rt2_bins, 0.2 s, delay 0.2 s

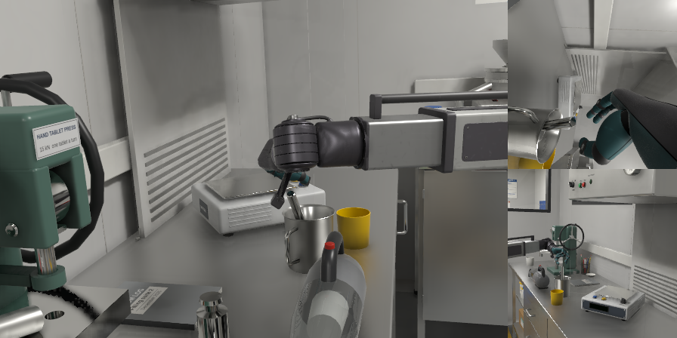R 490 -373 1062, -75 -36 -56, 27 -93 23, 36, tips 15 22 122, 24 73 123, 6 73 123, -8 32 78, -18 32 71. Camera 1062 494 1315, -48 -85 -22, -86 50 -6

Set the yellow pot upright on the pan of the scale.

0 133 128 132 132 118 130 155 128 128 128 128 128 128 128 128 128 128 128 128 128 128 128
